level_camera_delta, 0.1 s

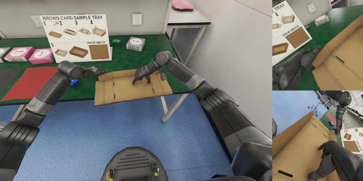R 40 514 428, -2 99 13, -100 -1 -10, 62, tips 15 -7 124, 14 96 126, 6 44 73, -10 40 65, -21 39 59. L -229 510 436, 20 98 -2, -7 0 -100, 0, tips 64 -96 80, 23 -81 105, 5 -84 111, -13 -78 105, -32 -68 91. Base. Head -6 46. Camera 529, 1 82 58, 100 -2 0

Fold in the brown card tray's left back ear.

R503516499499500501499t500502501i500502500m500500500r500500500l500500500 L511493484500488500500t500500499i500500500m500500500r500500500l500500500 E499500
